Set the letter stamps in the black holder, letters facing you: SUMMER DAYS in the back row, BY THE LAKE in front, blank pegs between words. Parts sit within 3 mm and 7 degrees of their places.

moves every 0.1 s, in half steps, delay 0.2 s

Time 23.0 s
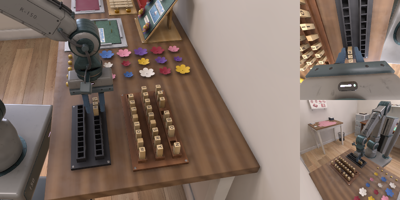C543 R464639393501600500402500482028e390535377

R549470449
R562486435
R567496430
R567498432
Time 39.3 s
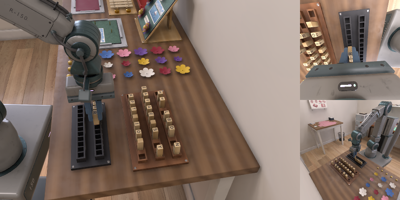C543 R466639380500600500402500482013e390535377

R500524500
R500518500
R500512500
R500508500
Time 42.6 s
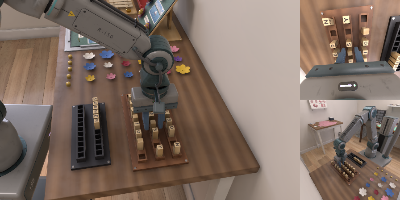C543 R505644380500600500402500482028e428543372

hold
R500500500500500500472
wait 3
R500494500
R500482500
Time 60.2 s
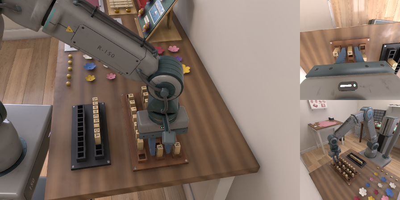C543 R509644359500600500402500482028e431544366

hold
R500500500500500500472
hold
hold
hold
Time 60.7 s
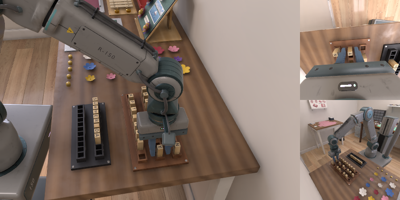C543 R509644359500600500402500482013e432544366

R500492500
R498480500
R498462500
R498444500
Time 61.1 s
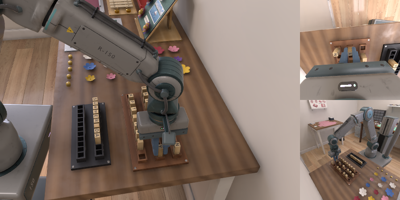C543 R509643359500600500402500482013e431544366

R485438503
R462442505
R433458507
R409472508
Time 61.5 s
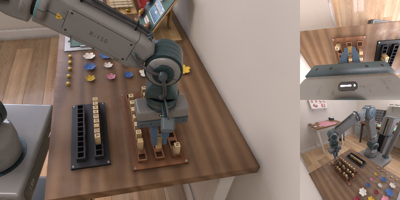C543 R504630359500600500402500482013e424541367

R394486509
R390494510
R394502509
R402506509
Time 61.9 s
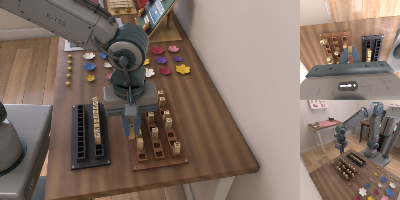C543 R486628361501600500402501482013e404536372

R425516507
R454530503
R482542500
R494546501
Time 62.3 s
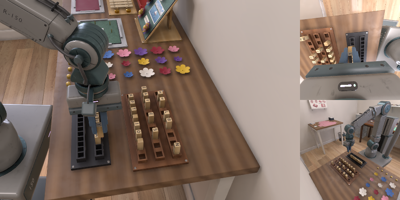C543 R470631363501600500402500482013e391535376

R498544502
R500536500
R500530500
R502524500
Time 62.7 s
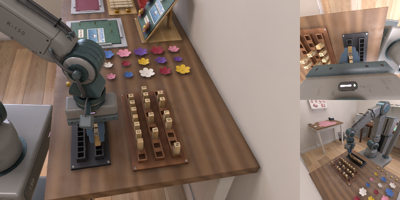C543 R469640363500600500402500482013e395535375

R500520500
R500516500
R500510500
hold
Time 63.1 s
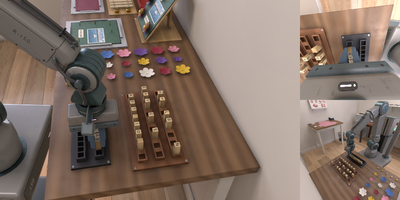C543 R469644363500600500402500482013e398535374

R500502500
hold
hold
R500502500500500500515
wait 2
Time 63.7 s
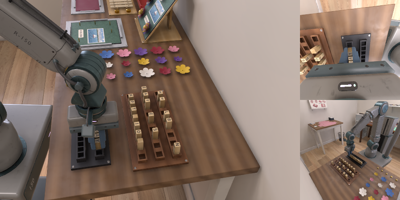C543 R469644363500600500402500482028e398535374

hold
R500488500
R500470500
R508452502
R517446506
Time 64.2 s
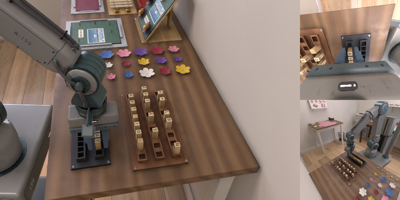C543 R470642363500600500402500482028e396535374

R539454510
R563470519
R583486523
R589496526
